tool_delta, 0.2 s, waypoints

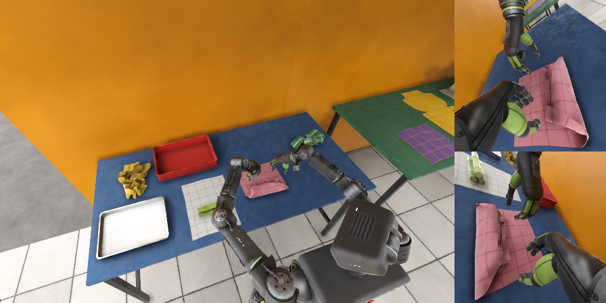R 287 1032 772, -1 100 0, -90 -1 44, 50, tips 15 15 126, 24 82 128, 6 77 127, -9 38 77, -21 38 64. L 133 1030 726, -1 100 0, -78 0 -62, 39, tips 15 -20 124, 21 -74 125, 4 -74 125, -12 -75 121, -27 -76 109. Base. Camera 1909, -1 74 67, 100 2 0

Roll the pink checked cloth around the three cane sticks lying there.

R500500500500500500546t500473497i497521497m498524499r495562545l494553544 L500500500500500500499t500500500i500500500m500500500r500500500l500500500 B500500500
